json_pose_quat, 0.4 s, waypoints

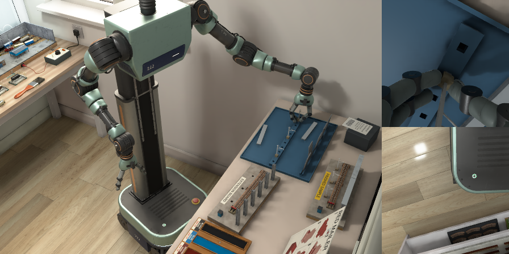R 99 -240 670, 0 0 -100, -1 100 0, 126, tips 0 -75 146, 12 74 147, -12 74 147. L 489 508 817, -1 -13 -99, 77 63 -10, 10, tips 0 11 145, 12 -11 144, -12 -20 147. Base. Camera 1351 -948 2139, -58 51 -64, 68 73 -4
{"right": {"position": [0.099, -0.240, 0.670], "rotation": [0.002, 0.004, -1.000, 0.002], "gripper": 0.126, "thumb": [0.000, -0.075, 0.146], "index": [0.012, 0.074, 0.147], "middle": [-0.012, 0.074, 0.147]}, "left": {"position": [0.489, 0.508, 0.817], "rotation": [0.023, 0.427, 0.902, -0.064], "gripper": 0.010, "thumb": [0.000, 0.011, 0.145], "index": [0.012, -0.011, 0.144], "middle": [-0.012, -0.020, 0.147]}, "base": [0.000, 0.000, 0.000]}

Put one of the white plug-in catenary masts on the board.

{"right": {"position": [0.099, -0.241, 0.670]}, "left": {"position": [0.534, 0.392, 0.911], "rotation": [0.026, 0.385, 0.920, -0.064], "gripper": 0.000, "thumb": [0.000, 0.006, 0.143], "index": [0.012, -0.007, 0.142]}}
